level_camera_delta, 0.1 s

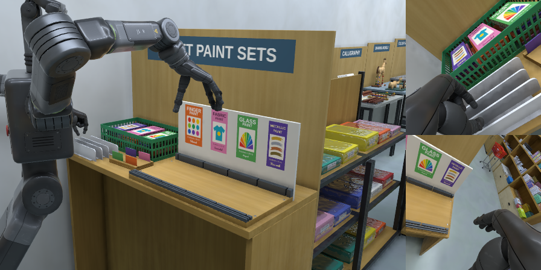R -16 208 1066, 0 100 0, 91 0 41, 96, tips 15 -12 123, 21 106 124, 4 106 125, -13 107 122, -28 104 102. L -590 494 1839, 7 99 8, -69 11 -72, 8, tips 15 -30 125, 15 -63 126, 6 -44 75, -10 -40 66, -21 -39 59. Base. Camera 613, 0 26 97, 100 -2 0

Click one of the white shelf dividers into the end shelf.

R500500500 L499530501500499500501t500500500i500500500m500500500r500500500l500500500 B500500500
